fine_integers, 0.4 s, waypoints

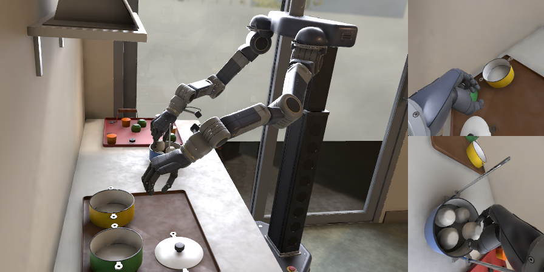R 582 5 68, 17 -20 -96, 76 65 0, 25, tips 15 19 124, 15 73 125, 6 45 63, -10 42 56, -22 42 51. L 686 495 144, 17 -6 -98, -98 8 -18, 24, tips 15 -27 124, 21 -66 125, 4 -66 125, -13 -67 121, -28 -69 109. Base. Camera 891 1442 706, -31 -88 -37, -95 30 9
58250,520,6766,12024,26324,-1656,2499,1533,1897,12436,1486,7338,12514,640,4453,6309,-1002,4220,5603,-2190,4163,5080,68630,49531,14437,-20630,22442,-2495,2440,1532,-2675,12410,2084,-6621,12532,411,-6608,12482,-1257,-6713,12116,-2795,-6906,10896,0,0,0

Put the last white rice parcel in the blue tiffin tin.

58228,509,3761,12014,26320,-1639,998,1529,3197,12185,1673,6046,12268,640,4409,6312,-1014,4240,5590,-2152,4165,5068,68630,49523,14440,-20631,22444,-2494,2454,1530,-2683,12410,2082,-6681,12565,416,-6564,12482,-1255,-6717,12113,-2792,-6981,10895,-1,7,0
